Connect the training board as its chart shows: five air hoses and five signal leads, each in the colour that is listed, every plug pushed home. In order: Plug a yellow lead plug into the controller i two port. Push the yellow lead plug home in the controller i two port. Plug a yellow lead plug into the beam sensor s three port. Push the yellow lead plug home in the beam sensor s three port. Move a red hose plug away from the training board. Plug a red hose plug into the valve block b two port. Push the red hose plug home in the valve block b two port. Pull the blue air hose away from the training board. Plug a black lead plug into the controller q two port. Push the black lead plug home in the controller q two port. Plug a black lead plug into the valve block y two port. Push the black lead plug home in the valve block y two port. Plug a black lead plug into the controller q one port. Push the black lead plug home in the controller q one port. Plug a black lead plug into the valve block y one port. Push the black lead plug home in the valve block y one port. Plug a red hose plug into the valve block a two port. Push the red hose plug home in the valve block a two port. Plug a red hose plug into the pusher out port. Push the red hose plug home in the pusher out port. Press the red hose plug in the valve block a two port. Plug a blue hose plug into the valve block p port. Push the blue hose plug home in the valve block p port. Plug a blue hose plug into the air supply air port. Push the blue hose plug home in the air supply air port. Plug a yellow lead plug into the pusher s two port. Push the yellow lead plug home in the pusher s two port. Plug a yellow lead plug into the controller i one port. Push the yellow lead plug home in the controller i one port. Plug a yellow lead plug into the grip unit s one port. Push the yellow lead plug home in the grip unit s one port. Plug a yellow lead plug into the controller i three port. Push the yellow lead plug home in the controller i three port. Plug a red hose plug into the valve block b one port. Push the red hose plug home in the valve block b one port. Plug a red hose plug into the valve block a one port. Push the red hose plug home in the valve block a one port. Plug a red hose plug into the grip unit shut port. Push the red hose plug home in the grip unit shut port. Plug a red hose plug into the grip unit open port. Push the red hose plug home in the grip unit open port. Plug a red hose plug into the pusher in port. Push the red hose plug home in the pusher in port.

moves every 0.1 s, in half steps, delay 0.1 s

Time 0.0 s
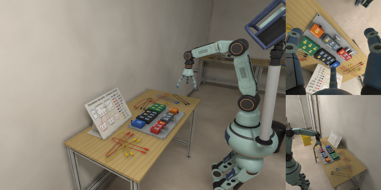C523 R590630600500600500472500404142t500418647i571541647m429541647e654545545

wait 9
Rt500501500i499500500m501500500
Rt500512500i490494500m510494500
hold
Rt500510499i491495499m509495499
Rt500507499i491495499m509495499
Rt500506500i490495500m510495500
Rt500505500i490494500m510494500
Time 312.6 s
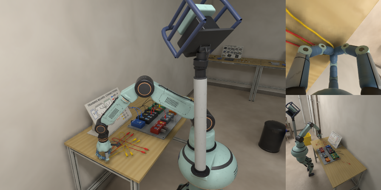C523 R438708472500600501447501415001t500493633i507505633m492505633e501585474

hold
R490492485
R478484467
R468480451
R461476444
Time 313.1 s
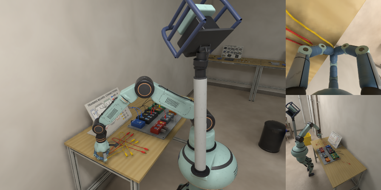C523 R435705467500600501447501415000t500493633i507505633m492505633e500586472

R460474440
R460474438
R460476436
R460474434
R464476437
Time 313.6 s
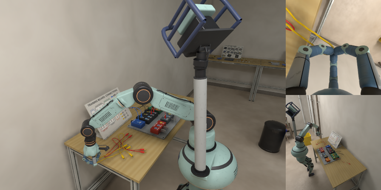C523 R423698449501600501447501415000t500493633i507505633m493505633e497592462

R464478439
R474484454
R484490470
R484490472498500502500
R482490469
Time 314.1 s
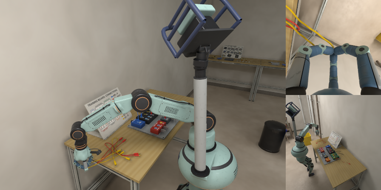C523 R416693437500600500447501415001t500493633i507505633m493505633e495599455

R487492478
hold
hold
hold
R500500500
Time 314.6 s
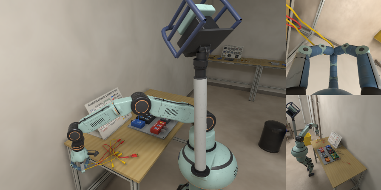C523 R415692434500600500447500415001t500493633i507505633m493505633e494601454

hold
hold
R507480509
R515458520
R524438529
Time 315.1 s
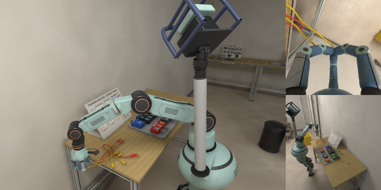C523 R416690435500600500447500415001t500493633i507505633m493505633e495599454

R531430537
R535428543
R538434547
R541438552
R543442554
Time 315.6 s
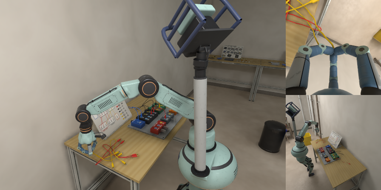C523 R426670448499600500447499415001t500493633i507505633m493505633e506577463

R545446558
R546450561
R548456565
R550462565
R551468567
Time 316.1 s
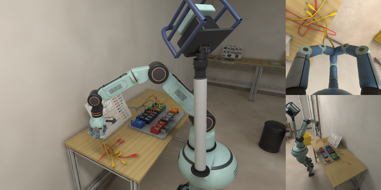C523 R439657465499600500447499415001t500493633i507505633m493505633e520562471

R553472570
R555480572
R551486567
R538492549
R524494531
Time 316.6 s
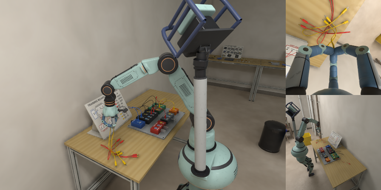C523 R452652482499600500447499415001t500493633i507506633m493505633e531554478

R524496531
R527494536
R519496525
hold
R500500500
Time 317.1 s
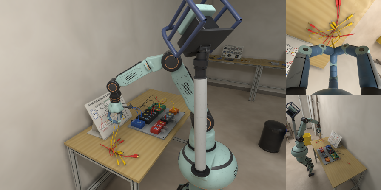C523 R457651489500600500447500415001t500493633i507506633m493505633e535552480

hold
hold
hold
hold
hold
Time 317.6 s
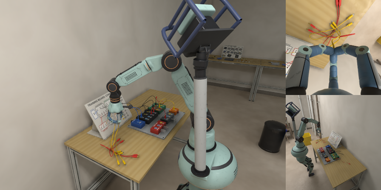C523 R457651489500600500447500415001t500493633i507506633m493505633e535552480

hold
hold
hold
hold
hold
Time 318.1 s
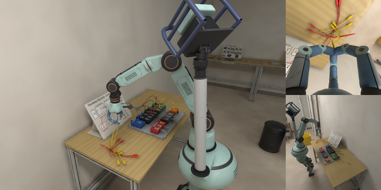C523 R457651489500600500447500415001t500493633i507506633m493505633e535552480

R496478497
R493452495
R491430493
R491420493
R491412495
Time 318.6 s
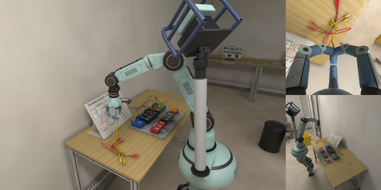C523 R455638487500600500447500415001t500493633i507506633m493505633e538550479

R493416495
R495438495
R496460497
R496460499
R496456499
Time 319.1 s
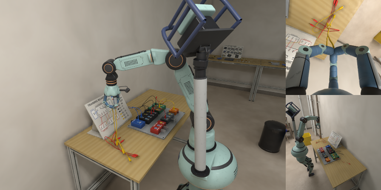C523 R454621486500600500447500415001t500493633i507506633m493505633e540549478

R498470500
hold
hold
hold
hold
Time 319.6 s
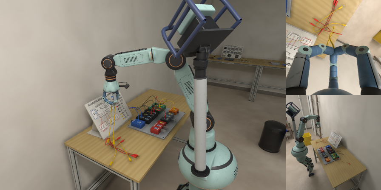C523 R454618486500600500447500415000t500493633i507506633m493505633e540549478

hold
hold
hold
hold
hold
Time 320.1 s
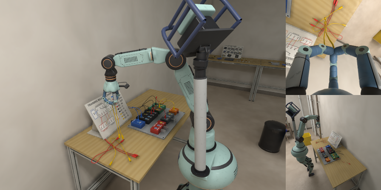C523 R454618486500600500447500415000t500493633i507506633m493505633e540549478

hold
hold
hold
hold
hold
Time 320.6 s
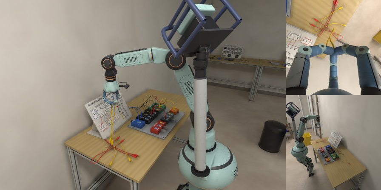C523 R454618486500600500447500415000t500493633i507506633m493505633e540549478

hold
hold
hold
hold
hold
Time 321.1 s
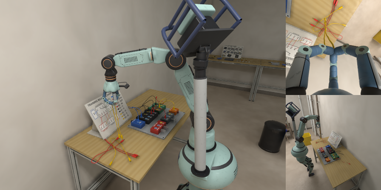C523 R454618486500600500447500415000t500493633i507506633m493505633e540549478

hold
hold
hold
hold
hold
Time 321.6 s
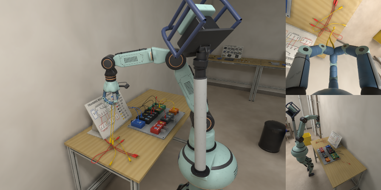C523 R454618486500600500447500415000t500493633i507506633m493505633e540549478

hold
hold
hold
hold
hold
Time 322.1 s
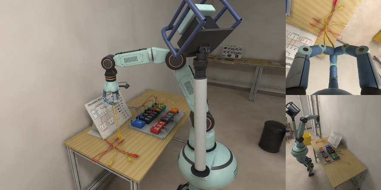C523 R454618486500600500447500415000t500493633i507506633m493505633e540549478

hold
hold
hold
hold
hold
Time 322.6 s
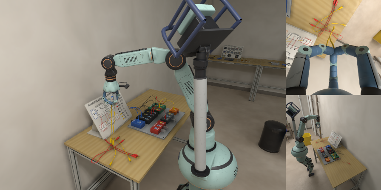C523 R454618486500600500447500415000t500493633i507506633m493505633e540549478

hold
hold
hold
hold
hold
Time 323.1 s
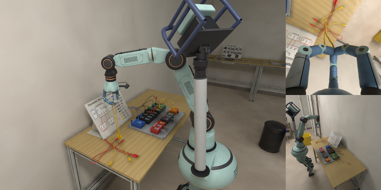C523 R454618486500600500447500415000t500493633i507506633m493505633e540549478

hold
hold
hold
hold
hold
